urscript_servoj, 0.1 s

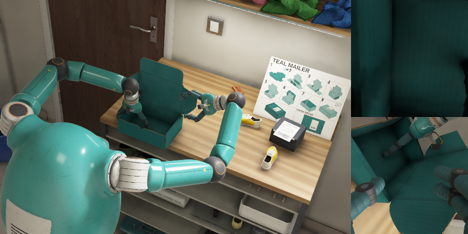R joints 62 47 -13 70 111 -93 -41, 550 -176 1067, -3 88 -47, 35 45 82, 59, tips 0 -39 146, 12 37 147, -12 37 147. L joints 97 39 -84 90 -102 78 -15, 530 62 902, 23 7 -97, 2 -100 -7, 126, tips 0 75 146, 12 -74 147, -12 -74 147. Torso joints 472. Base. Camera -824 -768 2261, 70 32 -64, 46 -89 6
servoj([1.0815, 0.8177, -0.2198, 1.2191, 1.9440, -1.6315, -0.7238]) # right
rq_move(137) # right
set_thumb([0.000, -0.039, 0.146]) # right
set_index([0.012, 0.037, 0.147]) # right
set_middle([-0.012, 0.037, 0.147]) # right
servoj([1.6912, 0.6735, -1.4730, 1.5692, -1.7861, 1.3664, -0.2675]) # left
rq_move(0) # left
set_thumb([0.000, 0.075, 0.146]) # left
set_index([0.012, -0.074, 0.147]) # left
set_middle([-0.012, -0.074, 0.147]) # left
set_torso([0.472])
set_base([0.000, 0.000, 0.0000])

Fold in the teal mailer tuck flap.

servoj([1.1219, 0.8118, -0.1785, 1.0716, 2.0079, -1.6551, -0.6868]) # right
set_thumb([0.000, -0.038, 0.146]) # right
set_middle([-0.012, 0.036, 0.147]) # right
servoj([1.6945, 0.6424, -1.4964, 1.5426, -1.7941, 1.3902, -0.2646]) # left
rq_move(17) # left
set_thumb([0.000, 0.068, 0.149]) # left
set_index([0.012, -0.075, 0.147]) # left
set_middle([-0.012, -0.073, 0.147]) # left
set_base([0.000, 0.000, -0.0003])
